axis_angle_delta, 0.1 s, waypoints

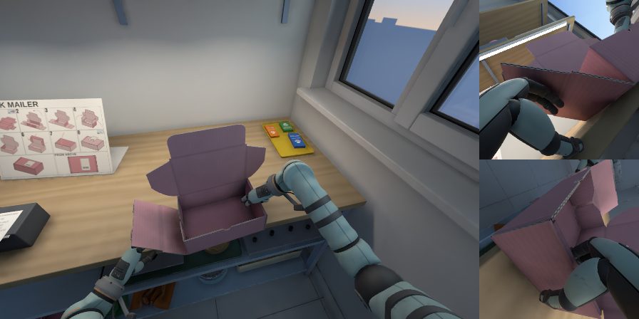R 547 -118 840, 39 0 -92, -8 100 -3, 27, tips 12 19 105, 18 59 106, 3 59 105. L 442 193 827, 73 -41 -54, -48 26 -84, 48, tips 13 -9 105, 17 -70 105, 3 -69 105. Base. Head -7 33. Camera 146 -10 1379, 76 -10 -65, -12 -99 2

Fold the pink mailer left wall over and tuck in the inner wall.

right position: 0.1 0.3 6.2; rotation: 0.16 0.97 -0.16 9.3; gripper: 3.3; thumb: 0.0 -0.3 0.0; index: 0.0 0.2 0.0; middle: 0.0 0.2 0.0
left position: 0.0 0.1 0.0; gripper: 4.8; thumb: 0.0 -0.1 0.0; index: 0.0 0.0 0.0; middle: 0.0 0.0 0.0
base: -0.1 0.0 0.0
